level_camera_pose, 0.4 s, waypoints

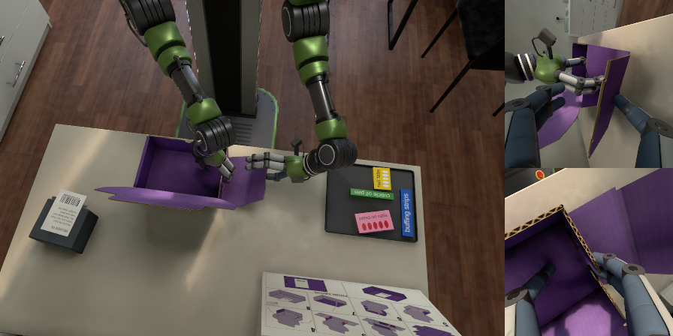R -65 997 403, 27 95 -15, 83 -32 -46, 54, tips 0 -58 146, 12 11 148, -12 15 147. L 30 945 396, -95 29 6, 29 96 -2, 71, tips 0 45 145, 12 -42 147, -12 -42 146. Base. Camera 1034, 2 92 39, 100 -2 0
R484749351527595485583468454054t500500500i500500500m500500500 L508736349405529506529596498071t500500500i500500500m500500500 B500500500

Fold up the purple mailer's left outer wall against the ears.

R484749351527595485583469454043t500499499i500490496m500488496 L507737349405530505529596498068t500497501i500499500
